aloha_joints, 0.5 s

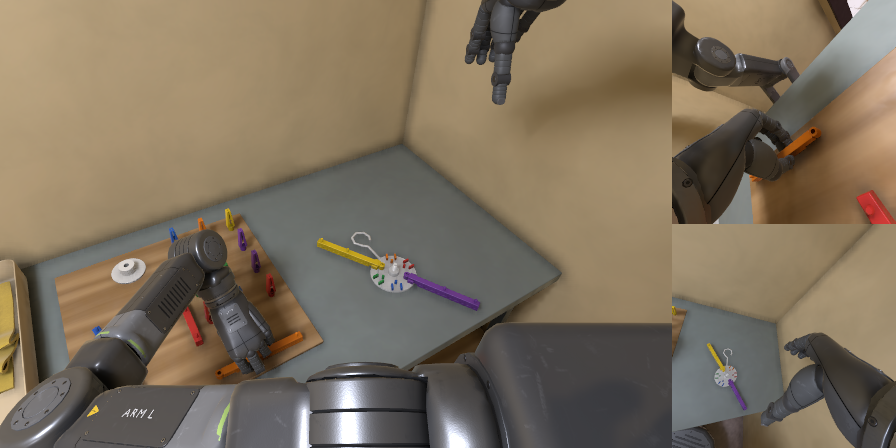R joints 126 9 -82 84 -92 97 -105, 435 45 505, -1 0 -100, 100 0 -1, 96, tips 15 -12 123, 21 106 124, 4 106 125, -13 107 122, -28 104 102. L joints 19 63 -31 91 97 -101 -138, 293 382 25, 10 -17 -98, 86 51 0, 10, tips 15 -34 124, 24 -58 125, 6 -59 125, -10 -41 63, -21 -39 57. Torso joints 389. Base. Camera -97 260 741, 72 -4 -69, -2 -100 4
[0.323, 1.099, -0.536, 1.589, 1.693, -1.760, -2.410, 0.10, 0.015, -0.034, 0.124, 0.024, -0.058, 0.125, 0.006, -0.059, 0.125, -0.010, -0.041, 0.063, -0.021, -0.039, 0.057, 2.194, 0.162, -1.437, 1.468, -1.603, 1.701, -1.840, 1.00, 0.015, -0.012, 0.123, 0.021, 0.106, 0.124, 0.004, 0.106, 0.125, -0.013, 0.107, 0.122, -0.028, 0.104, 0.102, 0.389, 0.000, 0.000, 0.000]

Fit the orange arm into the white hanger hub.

[0.354, 1.110, -0.510, 1.628, 1.738, -1.782, -2.331, 0.00, 0.016, -0.043, 0.120, 0.023, -0.053, 0.123, 0.006, -0.054, 0.123, -0.010, -0.041, 0.059, -0.021, -0.039, 0.053, 2.193, 0.162, -1.437, 1.468, -1.603, 1.701, -1.840, 1.00, 0.015, -0.012, 0.123, 0.021, 0.106, 0.124, 0.004, 0.106, 0.125, -0.013, 0.107, 0.122, -0.028, 0.104, 0.102, 0.389, 0.000, 0.000, 0.000]
